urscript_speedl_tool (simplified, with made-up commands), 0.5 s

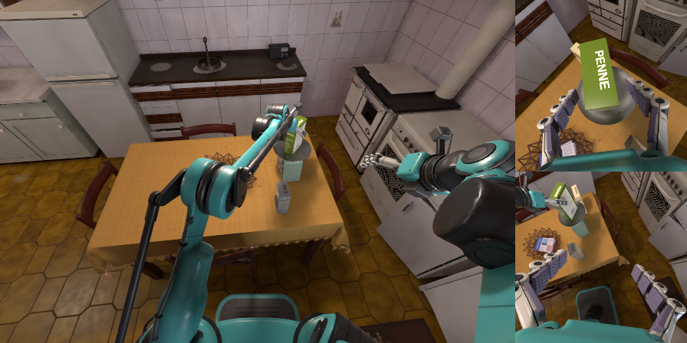R 331 420 336, 1 79 61, 87 28 -39, 116. L 163 612 750, 37 75 55, 83 0 -56, 90. Camera 930, 0 77 64, 100 0 0

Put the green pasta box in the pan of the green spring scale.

right: speedl(in_tool([-0.001, 0.000, -0.001, 0.00, 0.00, 0.00]), a=5)
right: rq_move(0)
left: speedl(in_tool([0.024, 0.000, -0.203, 0.00, 0.00, 0.00]), a=5)
left: rq_move(56)
